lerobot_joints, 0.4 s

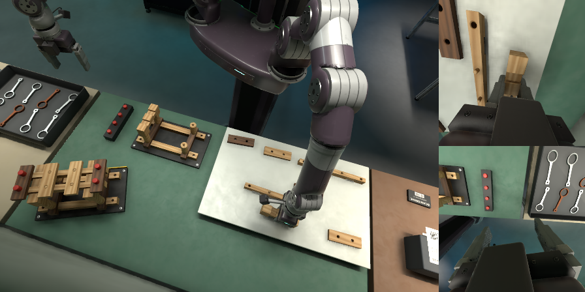R joints 25 53 -9 85 0 50 -64, 510 -395 224, 0 0 -100, 64 -77 0, 94. L joints 43 42 52 60 1 26 66, 364 468 33, 0 -1 -100, 94 33 0, 30. Torso joints 878. Base. Camera 650 388 819, -38 -28 -88, -67 74 5
{"right_j1.pos": 24.7, "right_j2.pos": 53.2, "right_j3.pos": -8.6, "right_j4.pos": 85.2, "right_j5.pos": -0.1, "right_j6.pos": 50.1, "right_j7.pos": -64.4, "right_grip.pos": 100, "left_j1.pos": 42.9, "left_j2.pos": 41.6, "left_j3.pos": 52.3, "left_j4.pos": 59.9, "left_j5.pos": 0.9, "left_j6.pos": 26.3, "left_j7.pos": 65.7, "left_grip.pos": 32, "t1.pos": 878.4, "forward.pos": 0.0, "left.pos": 0.0, "turn_left.pos": 0.0}

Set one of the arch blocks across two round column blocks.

{"right_j1.pos": 24.7, "right_j2.pos": 53.0, "right_j3.pos": -8.6, "right_j4.pos": 85.2, "right_j5.pos": -0.1, "right_j6.pos": 50.4, "right_j7.pos": -64.4, "right_grip.pos": 100, "left_j1.pos": 38.9, "left_j2.pos": 30.3, "left_j3.pos": 57.2, "left_j4.pos": 67.1, "left_j5.pos": 0.7, "left_j6.pos": 25.4, "left_j7.pos": 62.9, "left_grip.pos": 23, "t1.pos": 876.6, "forward.pos": 0.1, "left.pos": 0.1, "turn_left.pos": 0.0}
